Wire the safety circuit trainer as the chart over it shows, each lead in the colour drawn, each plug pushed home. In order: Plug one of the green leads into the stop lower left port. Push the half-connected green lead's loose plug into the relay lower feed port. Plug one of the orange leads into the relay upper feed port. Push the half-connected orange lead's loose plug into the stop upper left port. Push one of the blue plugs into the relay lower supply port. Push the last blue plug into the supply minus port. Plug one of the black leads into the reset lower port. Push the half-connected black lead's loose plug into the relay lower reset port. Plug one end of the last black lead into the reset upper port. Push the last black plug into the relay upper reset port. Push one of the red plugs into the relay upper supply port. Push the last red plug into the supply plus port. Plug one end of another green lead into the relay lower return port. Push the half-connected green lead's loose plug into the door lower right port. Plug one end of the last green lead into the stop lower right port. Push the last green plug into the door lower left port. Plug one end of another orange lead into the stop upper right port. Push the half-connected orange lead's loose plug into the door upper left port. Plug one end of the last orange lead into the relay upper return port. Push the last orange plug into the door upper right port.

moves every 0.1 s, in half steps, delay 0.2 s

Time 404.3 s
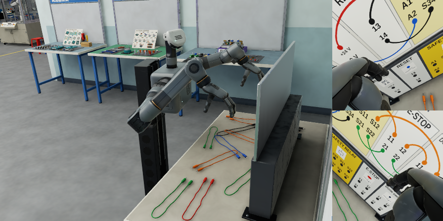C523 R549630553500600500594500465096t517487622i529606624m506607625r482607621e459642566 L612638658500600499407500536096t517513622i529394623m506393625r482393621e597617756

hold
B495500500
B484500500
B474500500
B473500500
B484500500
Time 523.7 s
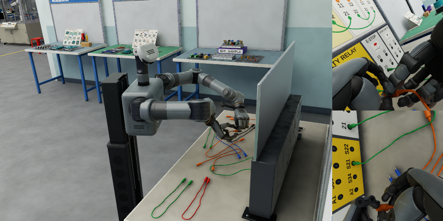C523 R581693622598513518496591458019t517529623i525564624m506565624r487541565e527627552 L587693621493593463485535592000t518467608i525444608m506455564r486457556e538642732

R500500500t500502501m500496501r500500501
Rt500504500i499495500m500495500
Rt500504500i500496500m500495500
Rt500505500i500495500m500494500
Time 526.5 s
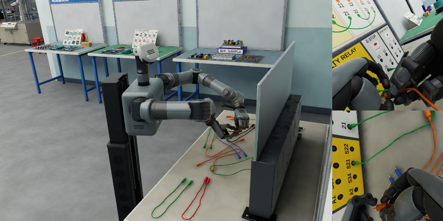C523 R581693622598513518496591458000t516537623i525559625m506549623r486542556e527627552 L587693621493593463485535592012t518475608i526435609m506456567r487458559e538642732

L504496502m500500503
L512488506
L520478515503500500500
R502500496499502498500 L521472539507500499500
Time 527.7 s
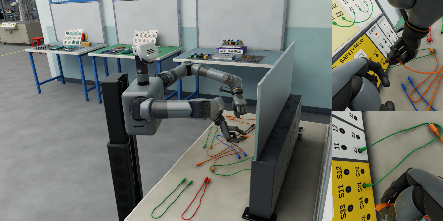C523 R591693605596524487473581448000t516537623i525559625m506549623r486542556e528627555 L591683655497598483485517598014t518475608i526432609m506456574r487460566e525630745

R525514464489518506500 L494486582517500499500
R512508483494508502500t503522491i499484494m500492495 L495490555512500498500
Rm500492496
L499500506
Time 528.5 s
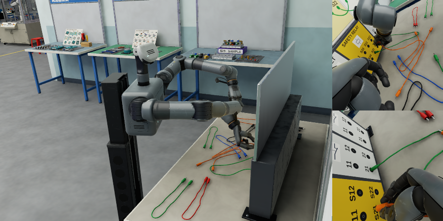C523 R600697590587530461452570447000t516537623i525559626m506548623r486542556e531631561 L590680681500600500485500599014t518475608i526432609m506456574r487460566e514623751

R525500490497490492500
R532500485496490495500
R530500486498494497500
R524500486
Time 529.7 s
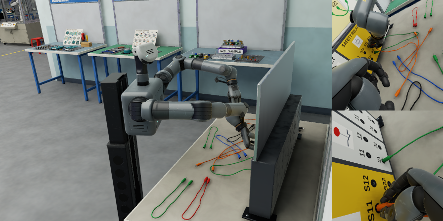C523 R611697586590526465458570442000t516538623i525559626m506547623r486543556e531632561 L589680681500600500485500599014t518475608i526432609m506456574r487460566e514623751

hold
R513500490t505529487i498479492m500489494 L520514484500486500500
R508500491t503516493i499491496m500500498r500499503 L536530469500468500500
R503500495t502495499i501505498m500515501r500500506 L551556455501452502500
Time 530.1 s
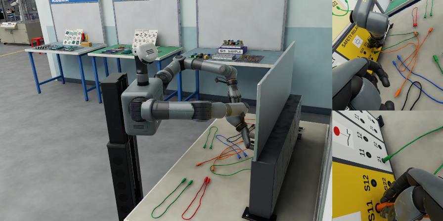C523 R611697586590526466458570443000t516538623i525559626m506547623r486543556e530632560 L589680681500600500485500599014t518475608i526432609m506456574r487460566e514623751

R497500500t501483501i501511500m500524502r500500507 L557576447502444499500
R485500504t501480501i501511499m500524502r500499506 L553592445500444497500
R471498515t500484501i501510499m500516500r500499507 L545600451500448497500
R456494528t500494500i500505499m500505500r500498506 L540604460500454497500e543552471
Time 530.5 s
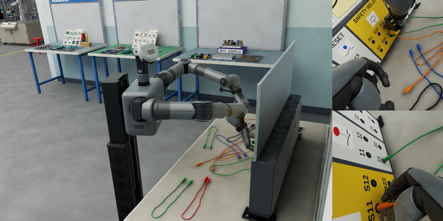C523 R610697586590525465458570442020t517529623i525566625m506565625r487542563e530632560 L600693671499600500451499587014t518475608i526432609m506456574r487460566e520628748

R442490533t500499500i500502500r500499503 L535602467499460496500
R433472522502498499500t500501500r500500499 L526576474499472496500
R430456499503496498500r500500498 L513548484500484497500
R432452457508494497500t500501500 L504520492
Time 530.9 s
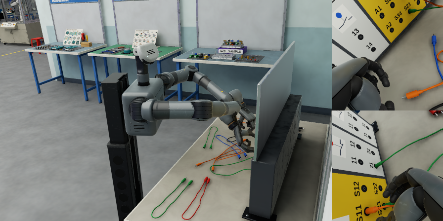C523 R600695591591525466459570442038t517519623i526573625m506574625r487540569e530630559 L609714663499600500426499567014t518475608i526432609m506456574r487460566e529639741

R435460419510492497500
R439466398513490497500
R438468393513490497500
R438468393512490496500e378460392
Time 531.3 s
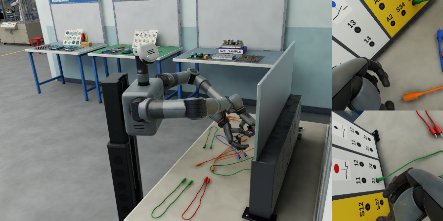C523 R586686581593525473464575444037t517520623i526573625m506573625r487540567e522622544 L610718662500600500423500564014t518475608i526432609m506456574r487460566e531644739

R442468398510490497500
R451474416509492498500
R464480439506494498500
R482490468
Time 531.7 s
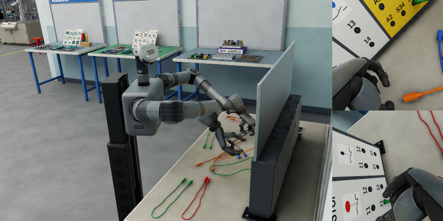C523 R573680559595525482470581449037t517520623i526573625m506573625r487540567e497614521 L610718661500600500423500564014t518475608i526432609m506456574r487460566e531644739

hold
hold
R500500500
R499500498
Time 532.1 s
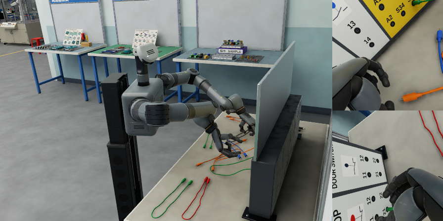C523 R570678554596524485472582450037t517520623i526573625m506573625r487540567e484613515 L610718661500600500423500564014t518475608i526432609m506456574r487460566e531644739

hold
hold
L485524491
L473548483
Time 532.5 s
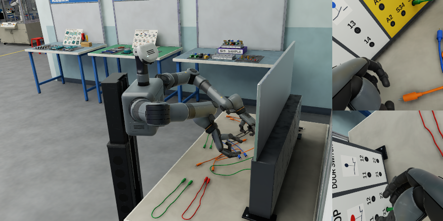C523 R570678554596524485471582450037t517520623i526573625m506573625r487540567e484613515 L610718661500600500423500564014t518475608i526432609m506456574r487460566e531644739

L476554486499502498500
L489542493
L496524498
L499508498
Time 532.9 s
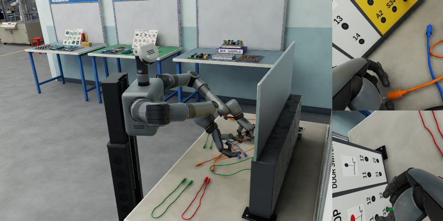C523 R570678554596524485471582450037t517520623i526573625m506573625r487540567e484613515 L606725659500600500423500564014t518475608i526432609m506456574r487460566e531649739

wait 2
Lt500495500i500504500
hold
Li500504500
Li500504501
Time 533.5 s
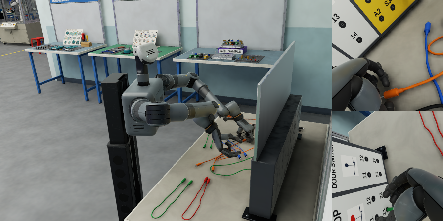C523 R570678554596524485471582450037t517520623i526573625m506573625r487540567e484613515 L606728659501600499423501564013t517475607i526433609m506456574r487460566e531650739

Li500504501
Lt500499501i500504501
Lt500498500i500505500
L500506503501500502500t500497500i500505500
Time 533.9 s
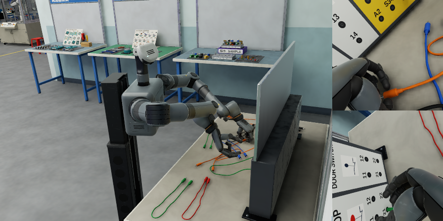C523 R570678554596524485471582450037t517520623i526573625m506573625r487540567e484613515 L606728658501600499424501564006t518470607i525439609m506456574r487460566e531651739

Lt500497500i500505500
Lt499500500i500501500
Lt501497499i500503498m500500498r500500498
Lt501493497i500506496m500500497r500500497
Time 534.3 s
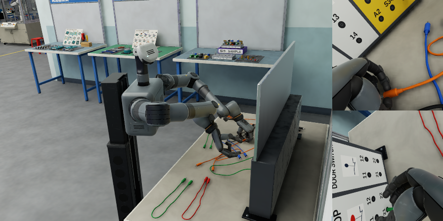C523 R570678554596524485471582450037t517520623i526573625m506573625r487540567e484613515 L606728658501600499424501564002t517469607i525443609m506456574r487460566e531650738

R499500511503498500500 L500500503t501492497i499507496m500500497
R498504530504496499500 L500488503t501491497i499508496m500500497r500500497
R496508557504492499500 L498468497500502500500m500500497r500500497
R493510585506488498500e554498523 L493446485500508500500m500500497
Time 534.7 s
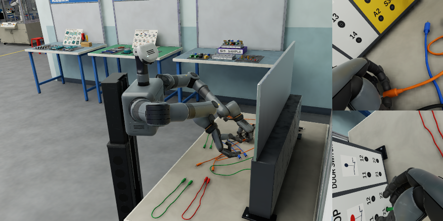C523 R570678554596524485471582450037t517520623i526573625m506573625r487540567e484613515 L606728658500600499424501564001t517468606i525444608m506456572r487459564e531650739

R490512600508486497500e565502530 L486428470500516500500m500500497r500500497
R491512604508484497500e568504538 L478416453500526500500
R491514604509484498500 L470414437498534501500m500500497r500499497
R491512601509484498500 L467416429496540501500
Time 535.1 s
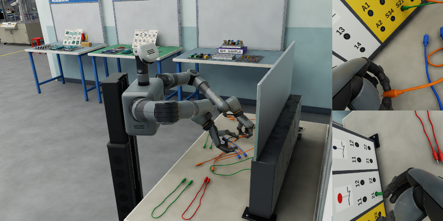C523 R569680571597523494477585452037t517520623i526573625m506573625r487540567e494613520 L604718655501600500427501569000t516467607i525445608m506456568r487459561e531645739

R491514601508484497500 L465424423492544499500
R493512603508484497500e564514554 L461436419483546498500m500499498r500499498
R491514601507484499500e560514562 L461452421472546500500
R491512601509484498500e554516564 L463470427460544501500
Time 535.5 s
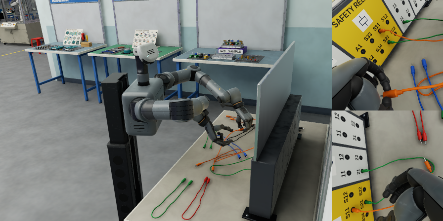C523 R567683593598521506484588455037t517520623i526573625m506573625r487540567e509616529 L597700641501600496450504586000t516467607i525445608m506456565r487459558e534638736

R503516590508486497500 L472484443458534502500
R522520569504490499500 L480496459465524505500
R533524545503494500500 L491502476478514505500
R536520523 L497502490490506503500
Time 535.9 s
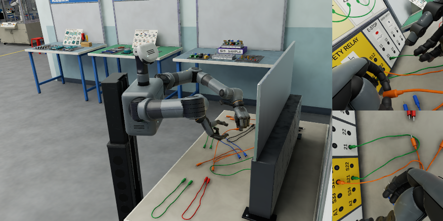C523 R566685615597518518491590458037t517520623i526573625m506573625r487540567e521620543 L589692625497596472478526594001t516467607i525445608m506455564r486458556e537642734

R526514507
R511506501500498500500
hold
hold
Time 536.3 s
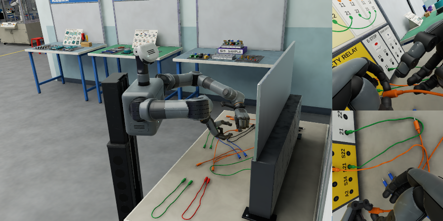C523 R573689621596518520492591459037t517520623i526573625m506573625r487540567e525624548 L588692622493593463484536592001t516467607i525445608m506455564r486458556e537647733

hold
hold
R515502503500506500500t500505500i500495500m500495500
R529506508500512500500 Lt503491497r500499500
R536508510500514500500i500495500m500495500 L500500500
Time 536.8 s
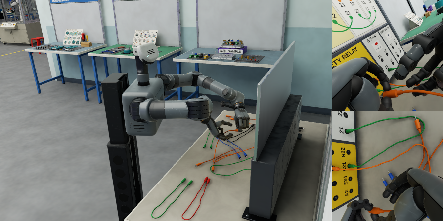C523 R574690621596518521492591459037t517520623i526573625m506573625r487540567e525624548 L588692622493593463484536592001t516467607i525445608m506455564r486458556e537647733

R535508508500512500500t500504500i500496500m500496500
R522504505500508500500i500498499m500498499
Rt500501500i500499500m500499500
Rt500502500i500499500m500498500
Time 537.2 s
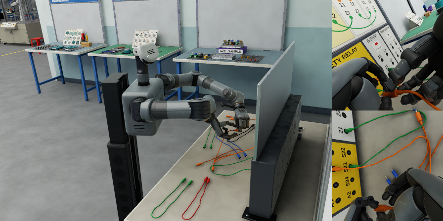C523 R580691623597518513489591459027t517525623i525568625m506568625r487540567e528627553 L588692622493593463484535592000t516467607i525445608m506455564r486457556e537647733

Rt500506498i500496499m500496499r500500498
R502500499t500501500i500499500m500499500r500501500
Rt501509498i500496499m500496498r500500499
Rt500499501i500500501m500498501r500500501
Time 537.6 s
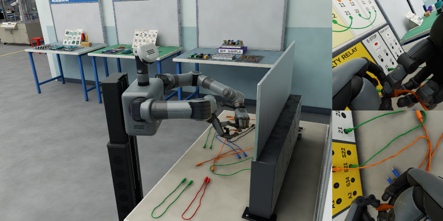C523 R582691623598518511488591460020t517529623i525565624m506565624r487540566e528627554 L588692622493593463484535592000t516467607i525445608m506455564r486457556e537647733

Rt500502501i500497501m500496501
Rt499500501i500498501m500497501
Rt500503500i500495500m500495500
Rt500504500i499494500m500495500
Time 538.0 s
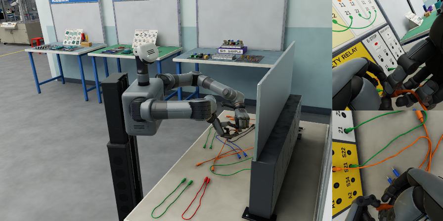C523 R582692623598518511488591460014t517532623i525563625m506562625r487540566e528627554 L588692622493593463484535592000t516467607i525445608m506455564r486457556e537647733

Rt500504500i499494500m500495500
Rt500499500i500499500m500495500
Ri500500499m500494500
Rt501508498i499493498m500497498
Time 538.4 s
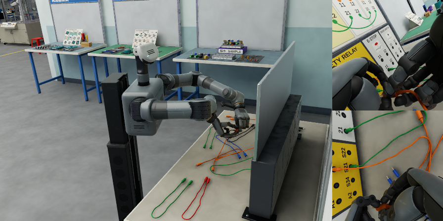C523 R582692623598518511488591460007t517534624i525559626m506556625r487540567e528627554 L588692622493593463484535592000t516467607i525445608m506455564r486457556e537647733

Rt502520494i499487496m500493495r500500497
Rt502525491i499485495m500491494
Rr500500497
Rt503523491i499485494r500500497
